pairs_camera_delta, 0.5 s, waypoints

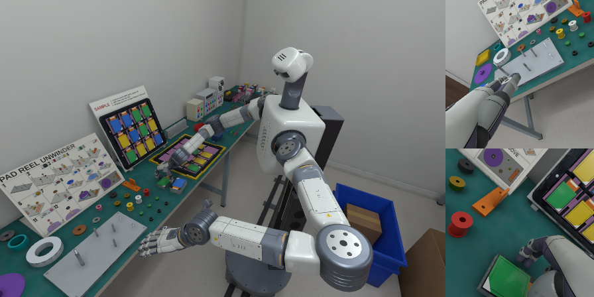R -323 173 1199, -6 82 57, -90 -29 32, 69, tips 15 5 124, 24 89 125, 6 89 125, -10 40 66, -21 39 59. L -162 340 703, -7 83 55, 97 19 -16, 29, tips 56 -104 74, 27 -144 97, 4 -153 102, -18 -145 97, -40 -124 84. Base. Camera 854, 6 -83 -55

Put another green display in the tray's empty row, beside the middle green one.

R: position x=+0 y=+5 z=+3 grip=-1 thumb thumb_x=+0 thumb_y=+2 thumb_z=+0 index index_x=+0 index_y=-3 index_z=+0 middle middle_x=+0 middle_y=-2 middle_z=+0 ring ring_x=+0 ring_y=+0 ring_z=+0 little little_x=+0 little_y=+0 little_z=+0 | L: position x=+0 y=+0 z=+0 grip=-1 thumb thumb_x=+0 thumb_y=+1 thumb_z=+0 index index_x=+0 index_y=+0 index_z=+0 ring ring_x=+0 ring_y=+1 ring_z=+1 little little_x=+0 little_y=+0 little_z=+0 | base forward=+0 left=+0 turn_left=+0.0
